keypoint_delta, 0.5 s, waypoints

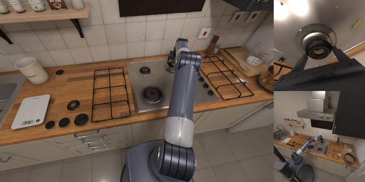R 306 627 783, 8 94 33, -97 0 25, 87. Base. Head -10 52. Camera 675, 0 79 62, 100 0 0

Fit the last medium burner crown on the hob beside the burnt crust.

R504514499490500503512500498 B500500500
